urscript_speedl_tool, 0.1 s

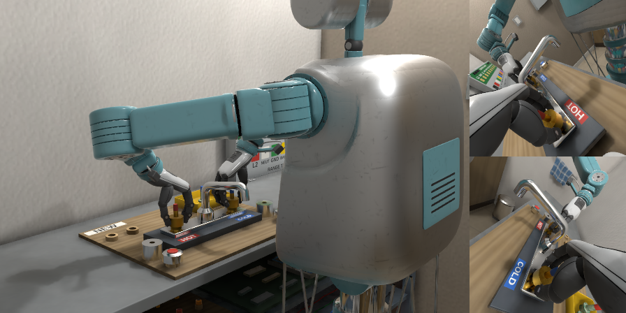R -7 476 1488, 0 100 1, -83 1 -56, 31, tips 14 23 124, 24 69 125, 6 69 125. L -146 476 1338, 0 100 0, -75 0 -67, 30, tips 16 -24 124, 24 -70 125, 6 -69 125. Base. Camera 546, 0 23 97, 100 0 0

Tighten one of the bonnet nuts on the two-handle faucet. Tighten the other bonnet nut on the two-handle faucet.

speedl(in_tool([-0.003, 0.007, -0.001, -0.02, 0.03, 1.41]), a=5) # right
rq_move(212) # right
set_thumb([0.000, 0.000, 0.000]) # right
set_index([0.000, 0.000, 0.000]) # right
set_middle([0.000, 0.000, 0.000]) # right
speedl(in_tool([0.000, 0.000, 0.000, -0.03, -0.02, 1.49]), a=5) # left
rq_move(213) # left
set_thumb([0.000, 0.000, 0.000]) # left
set_index([0.000, 0.000, 0.000]) # left
set_middle([0.000, 0.000, 0.000]) # left
set_base([0.000, 0.000, 0.00])
